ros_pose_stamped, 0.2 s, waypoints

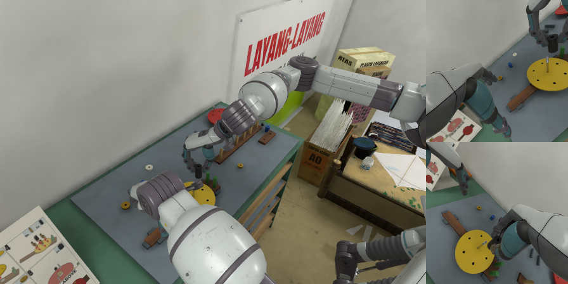R 772 189 1020, -2 -1 -100, 100 10 -2, 16, tips 21 38 153, 34 73 155, 9 75 154. L 812 421 1001, -1 0 -100, -90 44 1, 119, tips 21 14 152, 34 -129 154, 9 -130 155. Base. Camera 499 808 1677, 27 -73 -63, -92 -39 7
right_pose: {position: {x: 0.7716, y: 0.1887, z: 1.0199}, orientation: {x: -0.672, y: -0.740, z: 0.009, w: 0.005}}
right_gripper: {position: 0.0157}
right_thumb: {thumb_x: 0.0213, thumb_y: 0.0377, thumb_z: 0.1528}
right_index: {index_x: 0.0342, index_y: 0.0729, index_z: 0.1549}
right_middle: {middle_x: 0.0093, middle_y: 0.0748, middle_z: 0.1538}
left_pose: {position: {x: 0.8124, y: 0.4207, z: 1.0007}, orientation: {x: 0.528, y: -0.849, z: -0.001, w: 0.003}}
left_gripper: {position: 0.1190}
left_thumb: {thumb_x: 0.0211, thumb_y: 0.0139, thumb_z: 0.1517}
left_index: {index_x: 0.0336, index_y: -0.1292, index_z: 0.1539}
left_middle: {middle_x: 0.0091, middle_y: -0.1301, middle_z: 0.1545}
base: {forward: 0.0000, left: 0.0000, turn_left: 0.000}

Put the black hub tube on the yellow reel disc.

right_pose: {position: {x: 0.7791, y: 0.2000, z: 1.0101}, orientation: {x: -0.673, y: -0.739, z: 0.003, w: 0.002}}
right_gripper: {position: 0.0011}
right_thumb: {thumb_x: 0.0222, thumb_y: 0.0448, thumb_z: 0.1511}
right_index: {index_x: 0.0334, index_y: 0.0684, index_z: 0.1529}
right_middle: {middle_x: 0.0091, middle_y: 0.0725, middle_z: 0.1529}
left_pose: {position: {x: 0.8123, y: 0.4197, z: 1.0019}, orientation: {x: 0.528, y: -0.849, z: -0.001, w: 0.003}}
left_thumb: {thumb_x: 0.0209, thumb_y: 0.0139, thumb_z: 0.1517}
left_index: {index_x: 0.0330, index_y: -0.1299, index_z: 0.1538}
left_middle: {middle_x: 0.0091, middle_y: -0.1303, middle_z: 0.1545}
base: {forward: -0.0002, left: -0.0001, turn_left: 0.000}
